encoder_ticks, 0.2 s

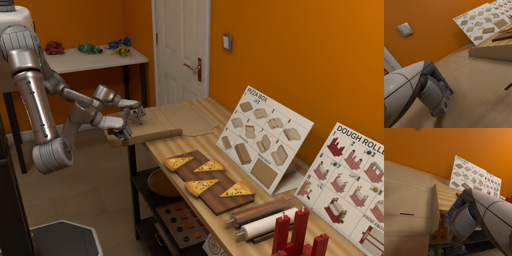R joints 4 42 -68 127 -37 -86 107, 415 -180 55, 35 12 -93, 86 -44 27, 0, tips 23 48 87, 19 51 134, 6 47 80, -11 43 71. L joints 14 27 -58 103 -22 -44 71, 550 31 14, 30 -26 -92, -91 22 -36, 0, tips 22 -48 87, 19 -50 134, 7 -47 80, -11 -43 71. Torso joints 893. Base. Camera 83 -1600 810, 38 81 -44, 91 -42 0
2089,2528,1272,3496,1631,1075,3264,0,23,48,87,19,51,134,6,47,80,-11,43,71,2203,2353,1393,3215,1800,1542,2851,0,22,-48,87,19,-50,134,7,-47,80,-11,-43,71,893,0,0,2048

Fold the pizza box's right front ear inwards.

2098,2503,1255,3465,1621,1074,3276,0,22,48,87,19,51,135,7,47,80,-11,43,71,2202,2352,1391,3209,1802,1544,2851,0,23,-48,87,19,-46,132,7,-47,80,-11,-43,71,892,0,0,2048
